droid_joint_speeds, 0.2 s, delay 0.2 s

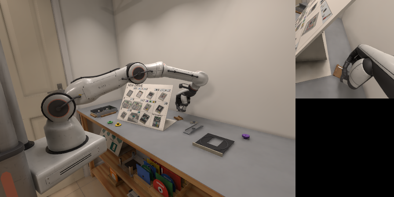R joints 33 67 38 12 96 -117, 739 -261 61, -9 13 -99, 66 75 4, 0, tips 25 57 155, 27 75 157, 9 64 89, -14 61 79, -31 59 72. Torso joints 485. Base. Camera -239 -644 419, 81 54 -23, 54 -84 -7

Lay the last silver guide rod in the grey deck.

[0.22, -0.73, 0.79, 0.21, -0.40, 0.36, 1.00, 0.000, 0.000, 0.000, 0.000, 0.000, 0.000, 0.000, 0.000, 0.000, 0.000, 0.000, 0.000, 0.000, 0.000, 0.000, 0.000, 0.000, 0.000, 0.00]
